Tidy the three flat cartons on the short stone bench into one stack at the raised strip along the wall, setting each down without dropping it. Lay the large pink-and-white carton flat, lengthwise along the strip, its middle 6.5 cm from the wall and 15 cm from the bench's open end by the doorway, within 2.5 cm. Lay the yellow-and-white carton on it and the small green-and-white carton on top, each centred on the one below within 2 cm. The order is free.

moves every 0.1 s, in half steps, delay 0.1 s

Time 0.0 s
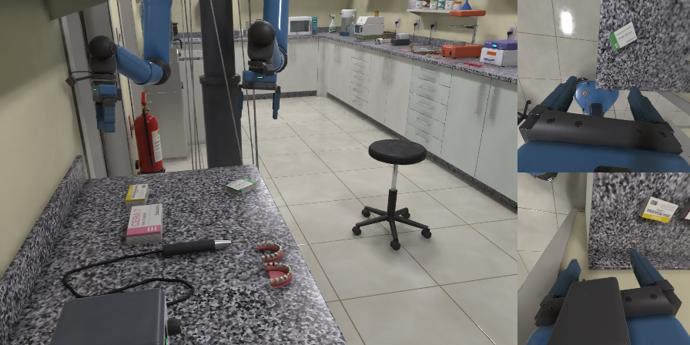C522 R382586559495598480552486415094e405556643 L495580560492599490401491491094e510549641

hold
R500500500499528494500 L516504501498498500500
R500500500496570485500 L542512503494492497500
R502498500495594481500 L566522502489486494500
R502498502495602481500 L585526501483482493500
R502498502495604481500 L593528502479480493500
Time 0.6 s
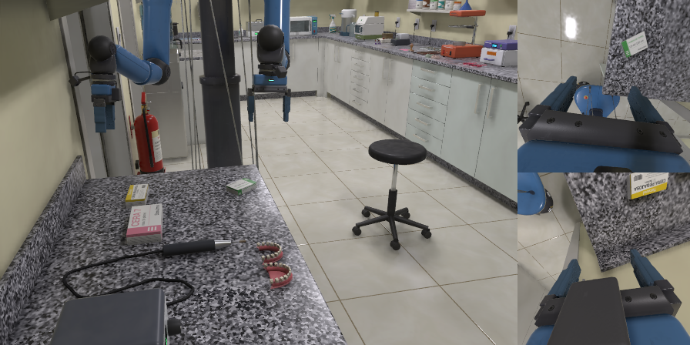C522 R382586559495598481489480403094e405556643 L508584560497598482402493482094e514552647

R500500500495604479500 L593528502477478492500
R511496480493580483500 L591528500475476494500
R530492448490544488500 L589526500475476494500
R545486422487522490500 L589526500475478494500
R553480409485520490500 L591528500475478494500
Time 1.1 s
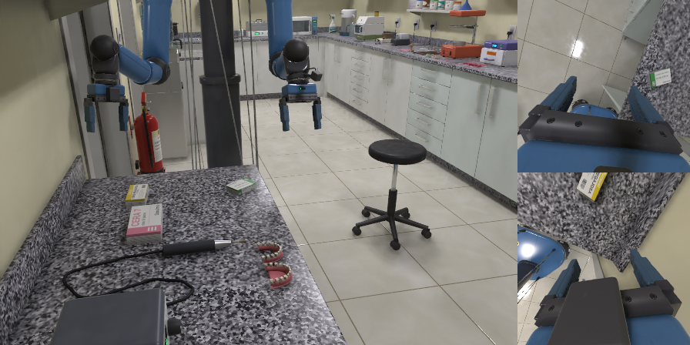C522 R387585552496597477434480428094e405556640 L530591561507592462407493465094e518556659

R556474403484524487500 L591526500474478496500
R558472404482524485500 L585524501478482499500
R555472405480526483500 L572522503482486497500
R553472407481526481500 L556516503486490498500
R553472407481526481500 L534510501492494499500
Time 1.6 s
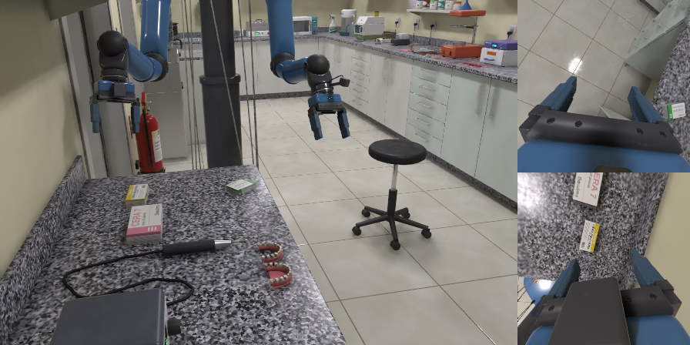C522 R403578523502592461415481451094e407549622 L554598561517583446414486451094e521558669

R553472405481526481500 L514502500
R554472403481524479500 L502500500
R556474403481524479500
R555478407483520479500
R552484413487518482500
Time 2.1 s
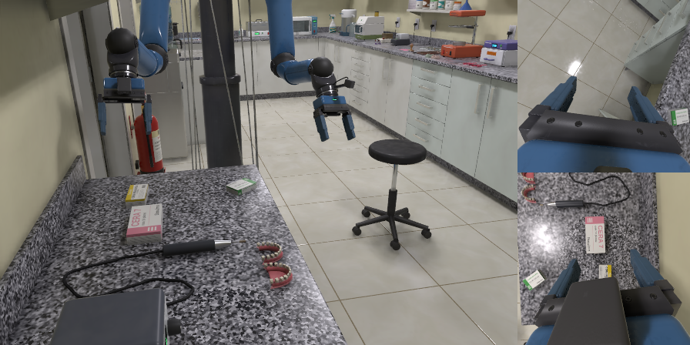C522 R417572499508584447404491472094e411542610 L556599561518582445414486450094e521558669

R544490426490514486500
R533498442491508491500
R520500463493504493500
R506500485496502497500
hold
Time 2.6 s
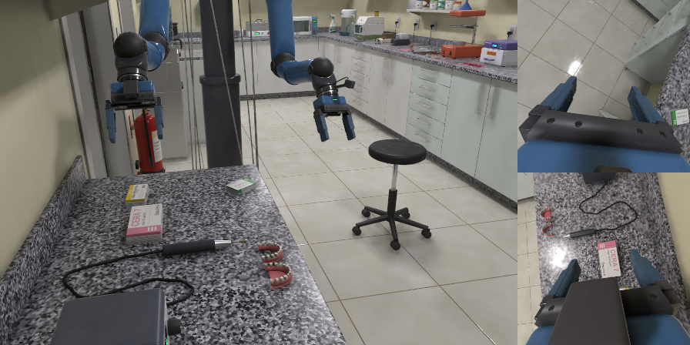C522 R427570483511579440402500482094e415532598 L556599561518582445414486450094e521558669

hold
hold
hold
R500504500 L500504500
R500514500e500514500 L500514500e500514498
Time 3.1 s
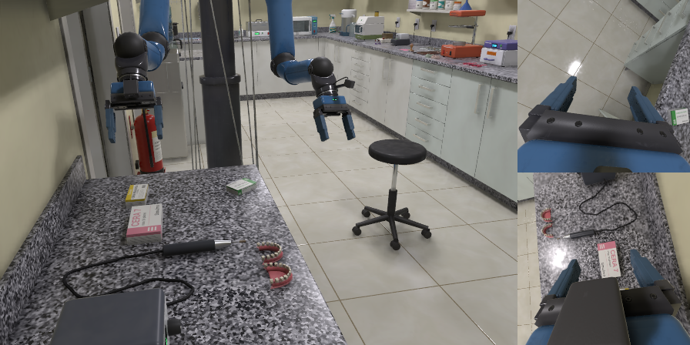C522 R427571483511579439402500482094e415532598 L556599561518582445414486451094e521558669

R500526502e500528500 L500526500e500528498
R500538502e500538500 L500536500e500538500
R498546500e500540500 L500546500e500540500
R500550500e500542500 L500552500e500542500
R500544500e500540500 L500544500e500542500
